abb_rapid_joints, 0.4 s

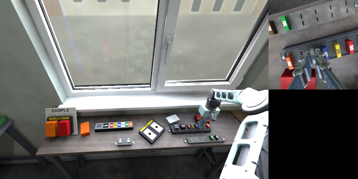R joints 34 66 29 68 -33 55 -16, 620 -198 58, -1 0 -100, -27 96 0, 10. Torso joints 427. Base. Camera 6 154 777, 78 17 -60, 22 -98 0
MoveAbsJ [33.9,66.0,28.7,67.7,-32.7,54.5,-16.1], vmax, fine, tool0;
g_MoveTo 9.8;
Set_torso [426.7];
Set_base [0.0,0.0,0.0];

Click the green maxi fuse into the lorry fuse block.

MoveAbsJ [33.7,65.8,28.7,67.2,-32.5,55.5,-16.2], vmax, fine, tool0;
g_MoveTo 23.2;
Set_base [0.1,0.0,0.0];
